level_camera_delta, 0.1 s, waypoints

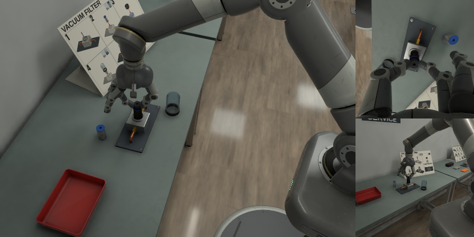R -97 806 706, 0 100 0, -100 0 0, 16, tips 0 -22 175, 30 95 176, 0 18 177, -30 95 176. Camera 936, 4 78 62, 100 -5 0

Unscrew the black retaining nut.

R500499499500427500486t500530485i500500500m500458474r500501500
